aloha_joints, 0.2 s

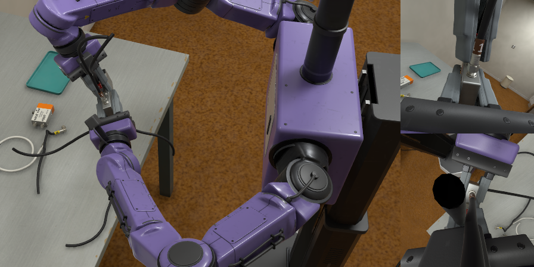R joints 114 -4 74 41 14 -145 -29, 516 14 1152, -38 3 -93, 66 71 -25, 16. L joints 107 53 59 117 70 -26 49, 506 4 1109, 32 -95 0, -92 -30 26, 24. Torso joints 765. Camera 231 833 2049, 4 -63 -78, -99 -11 4
[1.864, 0.922, 1.029, 2.038, 1.214, -0.461, 0.847, 0.26, 1.992, -0.064, 1.285, 0.720, 0.249, -2.533, -0.514, 0.17, 0.765]

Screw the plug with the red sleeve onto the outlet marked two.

[1.870, 0.921, 1.026, 2.038, 1.211, -0.460, 0.856, 0.00, 1.993, -0.063, 1.285, 0.725, 0.244, -2.529, -0.515, 0.17, 0.765]
